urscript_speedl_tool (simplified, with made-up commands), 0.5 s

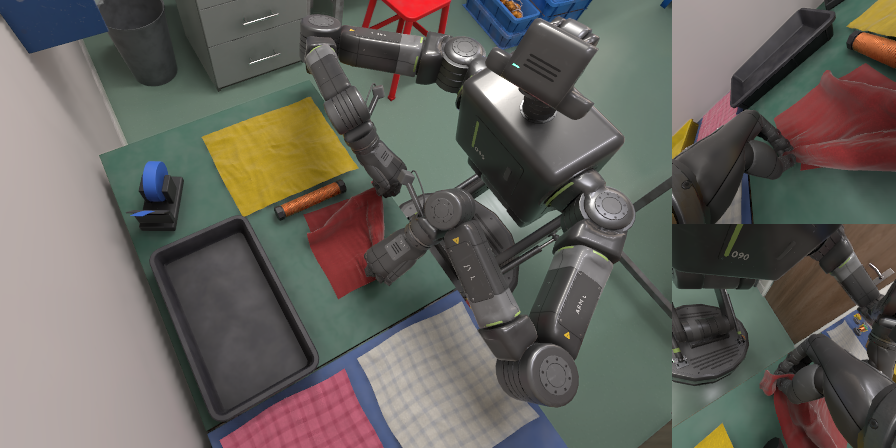R 158 799 508, 0 100 0, 86 0 -51, 0, tips 12 40 123, 21 49 125, 2 51 123, -10 43 56, -22 42 51. L 141 818 316, 0 100 0, 87 0 49, 0, tips 18 -36 125, 21 -50 126, 7 -45 124, -10 -43 56, -22 -42 51. Base. Camera 1644, 6 89 45, 100 -7 0

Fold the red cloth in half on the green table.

right: speedl(in_tool([-0.001, 0.000, -0.020, 0.00, 0.00, 0.00]), a=5)
right: rq_move(255)
right: set_thumb([0.000, 0.000, 0.000])
right: set_index([0.000, 0.000, 0.000])
right: set_middle([0.000, 0.000, 0.000])
right: set_ring([0.000, 0.000, 0.000])
right: set_little([0.000, 0.000, 0.000])
left: speedl(in_tool([0.000, 0.000, 0.000, 0.00, 0.00, 0.00]), a=5)
left: rq_move(255)
left: set_thumb([0.000, 0.000, 0.000])
left: set_index([0.000, 0.000, 0.000])
left: set_middle([0.000, 0.000, 0.000])
left: set_ring([0.000, 0.000, 0.000])
left: set_little([0.000, 0.000, 0.000])
set_base([0.000, 0.000, 0.000])
